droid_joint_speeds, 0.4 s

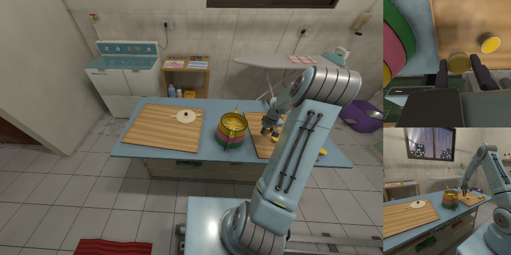R joints 24 36 -1 102 -13 49 -47, 527 -214 100, 0 -1 -100, 17 -99 1, 40. Torso joints 468. Base. Camera 19 188 675, 67 3 -74, 4 -100 0

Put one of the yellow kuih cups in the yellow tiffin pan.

[-0.23, -0.29, 0.05, -0.11, -0.16, 0.47, -0.02, 0.47, 0.000, 0.000, 0.000, 0.000]
